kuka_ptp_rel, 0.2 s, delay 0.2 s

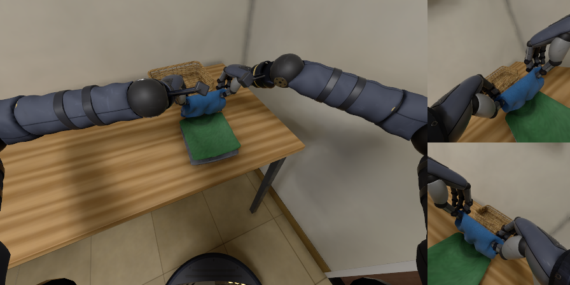R joints 85 40 -82 100 65 -38 37, 621 -33 165, 20 37 -91, 77 51 38, 1, tips 21 44 123, 22 62 127, 4 58 126, -12 52 122, -28 55 109. L joints 87 41 -85 121 31 -80 91, 577 90 166, 39 -16 -91, -92 -10 -38, 0, tips 18 -46 121, 18 -61 126, 3 -59 126, -13 -52 122, -28 -54 110. Torso joints 591. Base. Head 0 50. Camera 127 0 499, 64 0 -77, 0 -100 0

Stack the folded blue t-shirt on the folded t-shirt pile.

R: PTP_REL {A1 -1.27, A2 1.95, A3 0.11, A4 3.14, A5 -2.04, A6 -0.24, A7 2.05}
R: GRIP(0.0)
L: PTP_REL {A1 -0.35, A2 -0.63, A3 -1.44, A4 2.27, A5 -1.52, A6 -2.00, A7 2.40}
SET_torso({t1 -1.8})
